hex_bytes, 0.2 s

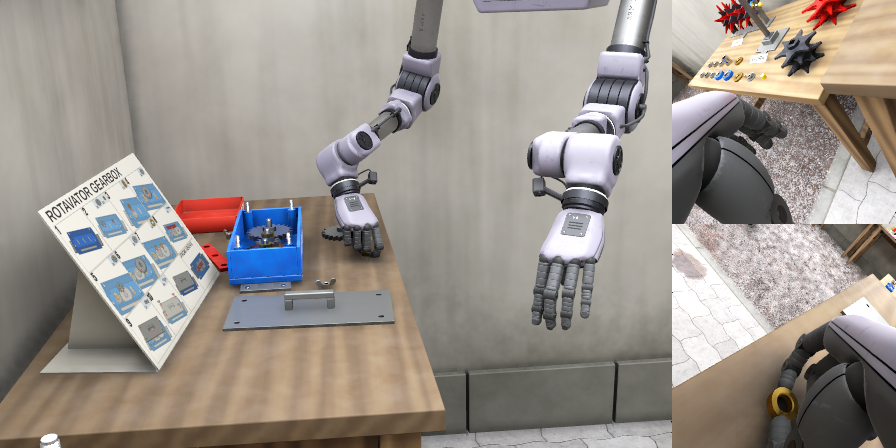R 36 551 1563, 0 100 0, 37 0 -93, 11, tips 15 27 108, 22 62 110, 5 44 67, -12 41 59, -28 39 54. L 300 452 1036, 0 100 0, 55 0 83, 96, tips 15 12 123, 26 -105 124, 5 -106 125, -16 -106 122, -40 -102 103. Base. Camera 1369, -2 29 96, 100 5 0

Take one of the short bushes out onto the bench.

7FA7FF80D800800800E577F97DD8097FF82E80D800800800800800800800800800800800800800800800000800800800800800800800800800800800800800800800800800800
